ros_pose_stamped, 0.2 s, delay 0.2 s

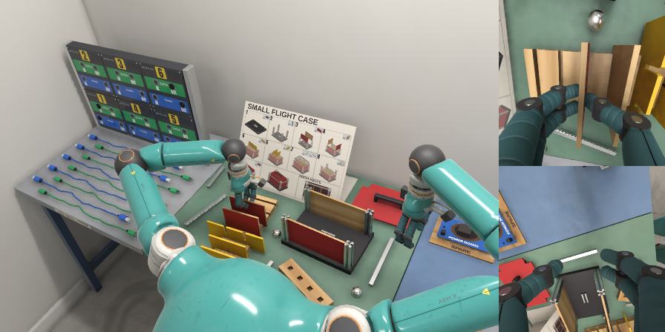R 427 -251 248, 0 0 -100, -97 26 0, 45, tips 0 -32 145, 12 30 147, -12 30 147. L 449 270 108, 9 1 -100, -99 -8 -9, 0, tips 0 9 145, 12 -8 146, -12 -8 146. Base. Camera -337 -371 1124, 60 47 -65, 52 -84 -12
right_pose: {position: {x: 0.4269, y: -0.2514, z: 0.2482}, orientation: {x: -0.610, y: 0.793, z: -0.001, w: 0.000}}
right_gripper: {position: 0.0446}
right_thumb: {thumb_x: 0.0000, thumb_y: -0.0316, thumb_z: 0.1450}
right_index: {index_x: 0.0115, index_y: 0.0300, index_z: 0.1469}
right_middle: {middle_x: -0.0115, middle_y: 0.0301, middle_z: 0.1469}
left_pose: {position: {x: 0.4487, y: 0.2696, z: 0.1081}, orientation: {x: -0.734, y: 0.678, z: -0.028, w: 0.033}}
left_gripper: {position: 0.0000}
left_thumb: {thumb_x: 0.0000, thumb_y: 0.0090, thumb_z: 0.1446}
left_index: {index_x: 0.0115, index_y: -0.0078, index_z: 0.1462}
left_middle: {middle_x: -0.0115, middle_y: -0.0079, middle_z: 0.1463}
base: {forward: 0.0000, left: 0.0000, turn_left: 0.000}

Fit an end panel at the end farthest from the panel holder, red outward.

right_pose: {position: {x: 0.4268, y: -0.2514, z: 0.2482}, orientation: {x: -0.610, y: 0.792, z: -0.001, w: 0.000}}
right_thumb: {thumb_x: 0.0000, thumb_y: -0.0316, thumb_z: 0.1451}
right_index: {index_x: 0.0115, index_y: 0.0301, index_z: 0.1469}
right_middle: {middle_x: -0.0115, middle_y: 0.0300, middle_z: 0.1470}
left_pose: {position: {x: 0.4503, y: 0.2548, z: 0.1591}, orientation: {x: -0.754, y: 0.655, z: -0.028, w: 0.034}}
left_thumb: {thumb_x: 0.0000, thumb_y: -0.0153, thumb_z: 0.1304}
left_index: {index_x: 0.0115, index_y: 0.0112, index_z: 0.1362}
left_middle: {middle_x: -0.0115, middle_y: 0.0109, middle_z: 0.1366}
